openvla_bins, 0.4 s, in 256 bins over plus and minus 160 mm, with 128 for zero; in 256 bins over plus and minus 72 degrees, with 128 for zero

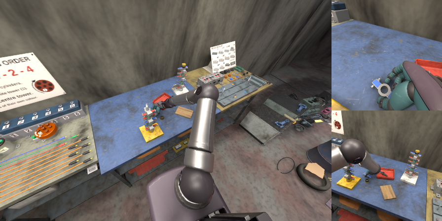R -102 28 998, -41 79 45, -59 -61 53, 20, tips 15 22 124, 15 71 125, 6 44 75, -10 40 67, -21 39 60. Base. Head -19 48. Camera 1638, 0 -66 -75

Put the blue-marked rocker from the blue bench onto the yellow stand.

128 129 129 128 128 128 0 128 133 127 128 122 127 128 128 127 128 128 128 128 128 128 128 128 128 128 128
